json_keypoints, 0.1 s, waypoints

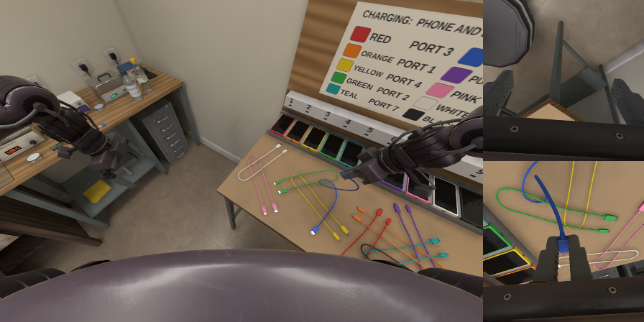R 383 -339 196, 26 19 -95, -59 81 0, 11. L 415 359 178, 3 -25 -97, 99 12 0, 110. Base. Head 0 55. Camera 126 0 639, 57 0 -82, 0 -100 0
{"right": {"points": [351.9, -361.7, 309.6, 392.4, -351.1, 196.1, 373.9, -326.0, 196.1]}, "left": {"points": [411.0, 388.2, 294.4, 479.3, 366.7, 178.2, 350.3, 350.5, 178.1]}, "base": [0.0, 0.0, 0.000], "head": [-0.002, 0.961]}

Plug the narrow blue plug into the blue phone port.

{"right": {"points": [352.5, -381.6, 272.9, 394.4, -379.7, 160.0, 388.4, -360.6, 159.9]}, "left": {"points": [411.3, 388.6, 294.1, 479.6, 367.1, 177.9, 350.6, 350.9, 177.9]}, "base": [0.0, -0.1, 0.001], "head": [-0.004, 0.958]}
